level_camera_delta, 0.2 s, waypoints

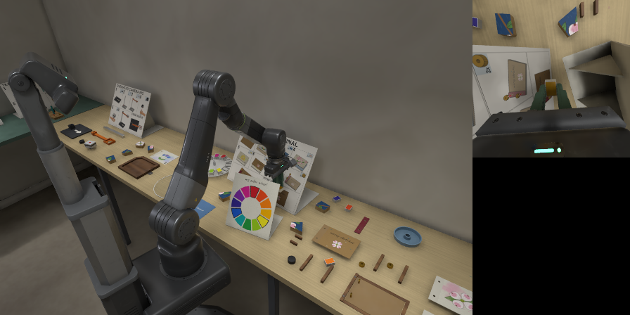R 121 809 1059, 6 100 -5, -70 0 -71, 21. Base. Camera 928, -4 53 85, 100 7 0

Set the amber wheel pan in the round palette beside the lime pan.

R455500535500499500479 B500500500
